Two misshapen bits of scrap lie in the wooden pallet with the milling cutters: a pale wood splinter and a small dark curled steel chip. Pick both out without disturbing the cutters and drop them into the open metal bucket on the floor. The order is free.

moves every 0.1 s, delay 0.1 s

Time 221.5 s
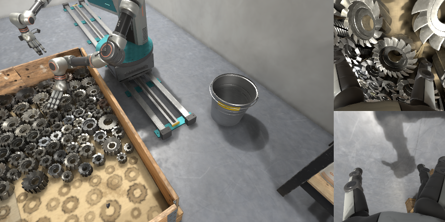C550 R244721590500600500580500440126t500424645i523602629m500574647r477602629e282643664 L336732464490594466526535590126t500579643i523396628m500396628r477397629e425656477

L501500499
L499500499499500500500
L497500500
L497500500
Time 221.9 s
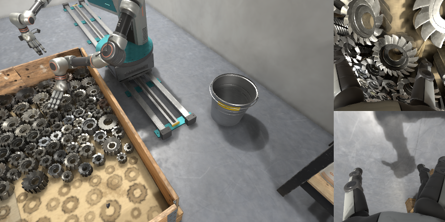C550 R244721590500600500580500440126t500424645i523602629m500574647r477602629e282643664 L337732464490593465526536590126t500580643i523396628m500396628r477397629e425656477

L498500500499500500500
L500500500
L502501499499500501500
L502501499
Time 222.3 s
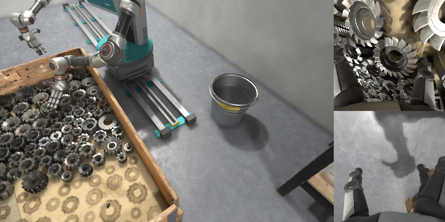C550 R244721590500600500580500440126t500424645i523602629m500574647r477602629e282643664 L336731464490593465526537589126t500580643i523396628m500396628r477397629e425656477

hold
hold
L500499500
L500497501
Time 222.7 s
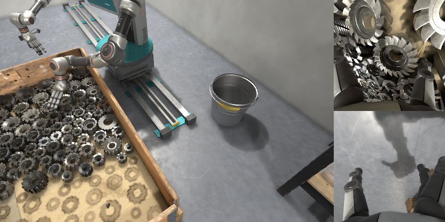C550 R244721590500600500580500440126t500424645i523602629m500574647r477602629e282643664 L337731464489593465526537589126t500580643i523396628m500396628r477397629e425656477

L501496501499497500500
L502495502499494500500
L503496503499490500500
L505498501498486500500
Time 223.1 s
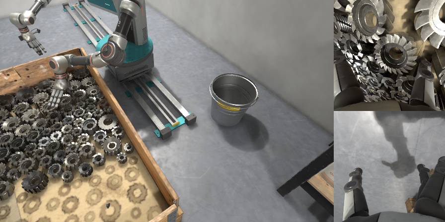C550 R244721590500600500580500440126t500424645i523602629m500574647r477602629e282643664 L338729464492593463517538591126t500579643i523396628m500396628r477397629e425656478

L506499501498483500500
L507499502498482500500e493503507
L507498502497482500500
L507498502497482499500
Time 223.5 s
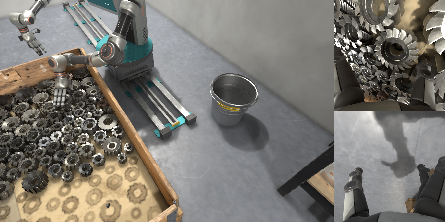C550 R244721590500600500580500440126t500424645i523602629m500574647r477602629e282643664 L341729465503591459493541591126t500579643i523396628m500396628r477397629e423658481

L507498503497482499500
L507498504497482499500
L508499504497482498500
L506498506496482498500
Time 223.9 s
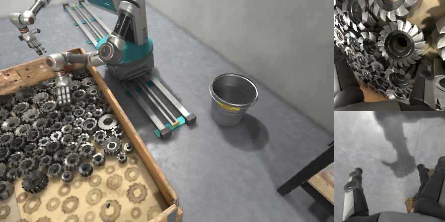C550 R244721590500600500580500440126t500424645i523602629m500574647r477602629e282643664 L344728466516589458469545584126t500579643i523396628m500396628r477397629e419661486

L506498506496482498500e488502510
L506498507496482498500
L506497507496482497500
L506498508497482497500
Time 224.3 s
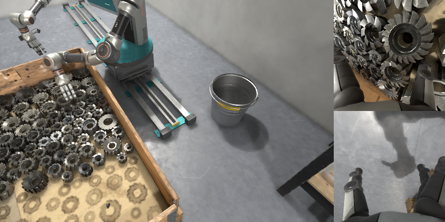C550 R244721590500600500580500440126t500424645i523602629m500574647r477602629e282643664 L347727469528586458451550571126t500579643i523396628m500396628r477397629e415662490

L505498508497482496500
L504497509496483496500
L503497510496483496500
L503498510497483495500
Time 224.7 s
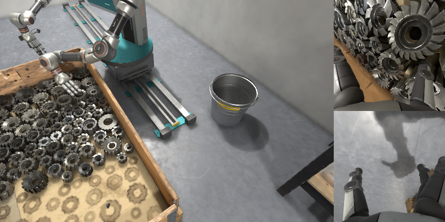C550 R244721590500600500580500440126t500424645i523602629m500574647r477602629e282643664 L350725473545582465435557550126t500579643i523396628m500396628r477397629e407663498

L502499510497484495500e480493513
L501499509497485495500e481490509
L500499505498491496500
L499501502500496497500
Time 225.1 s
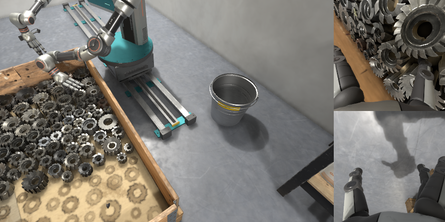C550 R244721590500600500580500440126t500424645i523602629m500574647r477602629e282643664 L351725477558577472431564534126t500579643i523396628m500396628r477397629e400660502

hold
L500502500
hold
hold
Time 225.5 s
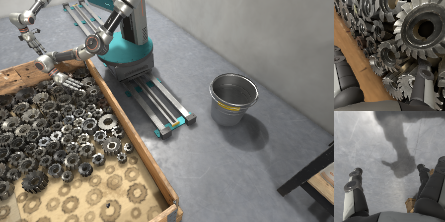C550 R244721590500600500580500440126t500424645i523602629m500574647r477602629e282643664 L351726477559576473431565533126t500579643i523396628m500396628r477397629e398659504

hold
hold
hold
hold
L500501500
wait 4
L500501500
hold
hold
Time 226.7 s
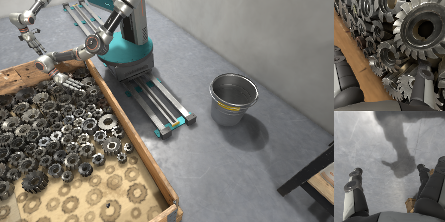C550 R244721590500600500580500440126t500424645i523602629m500574647r477602629e282643664 L351726477559577473431564533126t500578644i523396628m500396628r477397629e398659504

L500500500
L500500499
L500500498
Lt500499500
L500500499
hold
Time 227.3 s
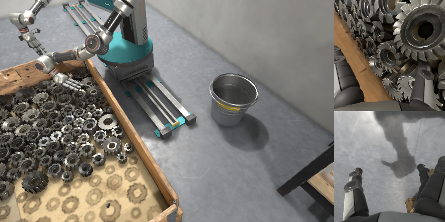C550 R244721590500600500580500440126t500424645i523602629m500574647r477602629e282643664 L351726477559576473431565533126t500577644i523396628m500396628r477397629e398659504

hold
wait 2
L499500499
hold
hold
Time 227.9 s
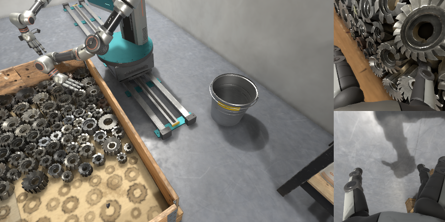C550 R244721590500600500580500440126t500424645i523602629m500574647r477602629e282643664 L351726476559576473431565533126t500577644i523396628m500396628r477397629e398659504

hold
Lt500499501
L500500499
hold
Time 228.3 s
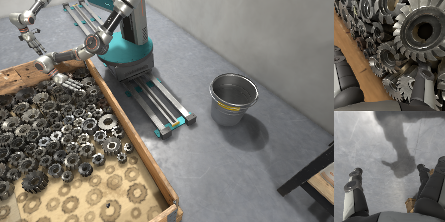C550 R244721590500600500580500440126t500424645i523602629m500574647r477602629e282643664 L350726476559576473431565533126t500577644i523396628m500396628r477397629e397659504

hold
L500499499
L500498499t500499500
L500497499
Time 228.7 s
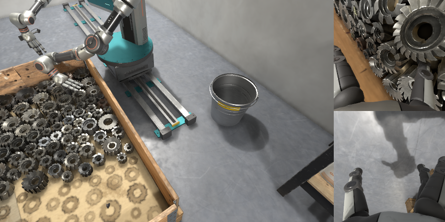C550 R244721590500600500580500440126t500424645i523602629m500574647r477602629e282643664 L350726476559576473431564534126t500577644i523396628m500396628r477397629e398659503

hold
hold
L500499500
hold
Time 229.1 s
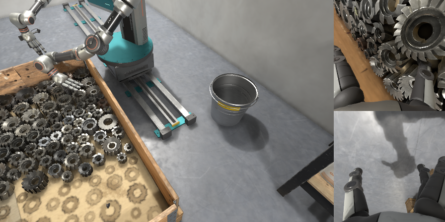C550 R244721590500600500580500440126t500424645i523602629m500574647r477602629e282643664 L350725476559576473431564534126t500577644i523396628m500396628r477397629e398659503

hold
L500500499
hold
L500499499
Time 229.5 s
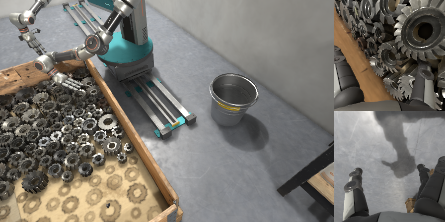C550 R244721590500600500580500440126t500424645i523602629m500574647r477602629e282643664 L350725476559576474431564534126t500577644i523396628m500396628r477397629e398659503

L500498499
L500498499
L500498499
hold
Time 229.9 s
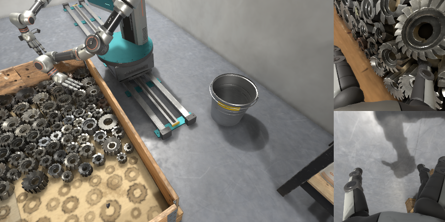C550 R244721590500600500580500440126t500424645i523602629m500574647r477602629e282643664 L350724476559576474431564534126t500577644i523396628m500396628r477397629e398659503

hold
hold
hold
L501500499
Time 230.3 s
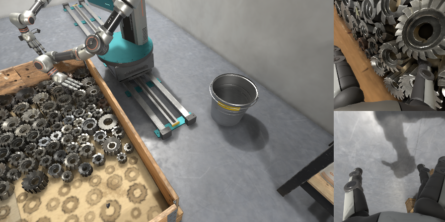C550 R244721590500600500580500440126t500424645i523602629m500574647r477602629e282643664 L350724476559577474431564534126t500577644i523396628m500396628r477397629e398659503

L502500499
L502501499
L502501499
Le501498497
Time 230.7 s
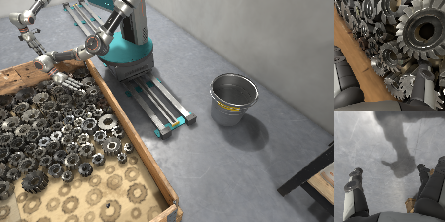C550 R244721590500600500580500440126t500424645i523602629m500574647r477602629e282643664 L351724476559577474431564534126t500578644i523396628m500396628r477397629e399659502

hold
hold
hold
L501500499
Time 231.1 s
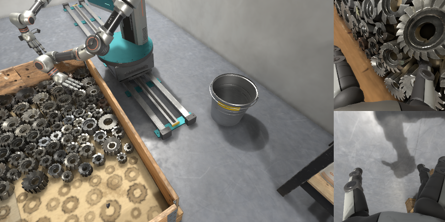C550 R244721590500600500580500440126t500424645i523602629m500574647r477602629e282643664 L351724476559577473431564534126t500578643i523396628m500396628r477397629e399658502

L502500498
hold
L502500498e501498496
Le500498496
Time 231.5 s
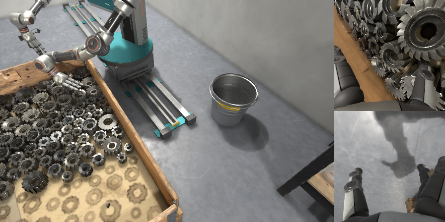C550 R244721590500600500580500440126t500424645i523602629m500574647r477602629e282643664 L352724476558577474431564534126t500579643i523396628m500396628r477397629e400659501

hold
hold
hold
L500501500
